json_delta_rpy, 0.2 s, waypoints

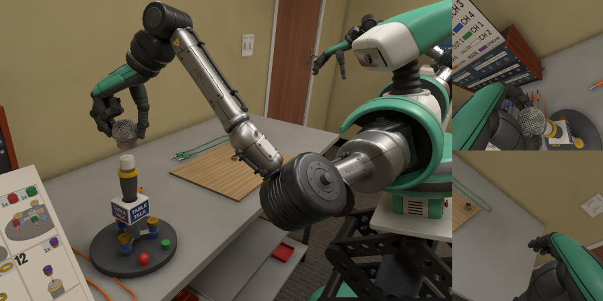R 396 -376 300, 0 0 -100, 100 0 0, 96, tips 15 -12 123, 21 106 124, 4 106 125, -13 107 122, -28 104 102. L 495 540 286, 0 -1 -100, -92 -39 1, 45, tips 15 -15 124, 24 -75 126, 7 -75 125, -10 -43 56, -22 -42 51. Base. Camera 21 890 496, 51 -76 -40, -82 -57 4

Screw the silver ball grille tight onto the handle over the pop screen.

{"right": {"position": {"x": 0.0, "y": -0.2, "z": 0.0}}, "left": {"position": {"x": 0.4, "y": 3.6, "z": -10.4}, "rotation": {"roll": 0.2, "pitch": -0.3, "yaw": 0.2}, "grip": 0.31, "thumb": {"thumb_x": 2.0, "thumb_y": -15.0, "thumb_z": -2.0}, "index": {"index_x": -0.9, "index_y": 8.3, "index_z": -1.4}, "middle": {"middle_x": -0.5, "middle_y": 7.0, "middle_z": -1.8}, "ring": {"ring_x": -0.1, "ring_y": -0.3, "ring_z": -0.1}, "little": {"little_x": 0.7, "little_y": 0.8, "little_z": 0.7}}, "base": {"forward": -0.1, "left": -0.1, "turn_left": 0.0}}
